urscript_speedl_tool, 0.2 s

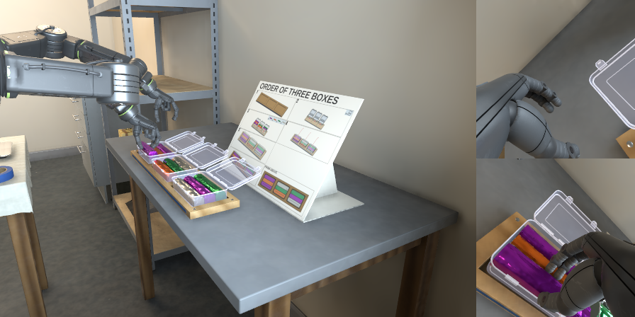R -303 334 1138, -1 100 -1, 88 1 48, 24, tips 12 20 104, 20 56 105, 5 57 106, -9 36 47, -18 35 43. L -269 279 1307, 0 100 0, -86 0 -51, 50, tips 13 -8 105, 20 -70 105, 5 -71 105, -9 -34 55, -18 -32 50. Base. Camera 391, 0 32 95, 100 1 0

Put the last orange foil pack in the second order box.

speedl(in_tool([0.003, -0.002, -0.010, 0.00, 0.00, 0.00]), a=5) # right
rq_move(171) # right
set_thumb([0.001, -0.007, 0.000]) # right
set_index([0.001, 0.010, -0.001]) # right
set_middle([0.001, 0.005, 0.000]) # right
set_ring([0.000, 0.000, 0.000]) # right
set_little([0.000, 0.000, 0.000]) # right
speedl(in_tool([0.000, 0.000, 0.000, 0.00, 0.00, 0.00]), a=5) # left
rq_move(95) # left
set_thumb([0.000, 0.000, 0.000]) # left
set_index([0.000, 0.000, 0.000]) # left
set_middle([0.000, 0.000, 0.000]) # left
set_ring([0.000, 0.000, 0.000]) # left
set_little([0.000, 0.000, 0.000]) # left
set_base([0.000, 0.000, 0.00])
